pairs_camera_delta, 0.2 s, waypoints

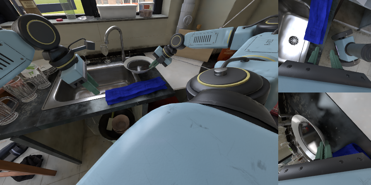R 81 -170 635, -58 41 71, 75 61 26, 3. L -174 -18 385, 31 57 76, 38 65 -65, 36. Camera 1107, 0 -70 -71

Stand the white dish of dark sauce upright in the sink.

R: position x=-44 y=+5 z=-8 rotation rx=+0.2 ry=-3.5 rz=-1.4 grip=-3 | L: position x=+0 y=+0 z=-1
